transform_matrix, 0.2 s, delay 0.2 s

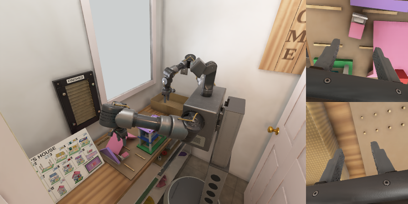R 457 -316 243, 0 1 -100, 9 100 1, 48. L 521 285 170, 0 0 -100, 97 -26 0, 60. Base. Camera -79 851 924, 45 -76 -48, -86 -50 -1
right matrix: -0.996 0.094 -0.005 0.457 0.094 0.996 0.007 -0.316 0.005 0.006 -1.000 0.243; gripper: 0.048
left matrix: 0.259 0.966 -0.001 0.521 0.966 -0.259 -0.004 0.285 -0.004 0.000 -1.000 0.170; gripper: 0.060
base: 0.000 0.000 0.000

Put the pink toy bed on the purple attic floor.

right matrix: -0.996 0.094 0.000 0.451 0.094 0.996 0.000 -0.369 0.000 0.000 -1.000 0.242
left matrix: 0.260 0.966 0.006 0.520 0.966 -0.260 -0.003 0.284 -0.002 0.006 -1.000 0.083
